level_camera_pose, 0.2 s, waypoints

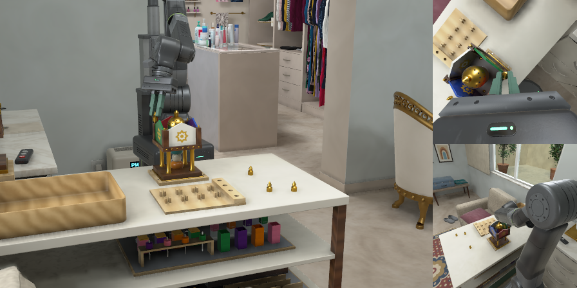R -203 355 1794, -15 93 -35, -91 0 41, 12. Base. Camera 564, 0 25 97, 100 0 0
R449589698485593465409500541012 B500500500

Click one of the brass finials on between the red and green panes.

R449590699486593465408501540000
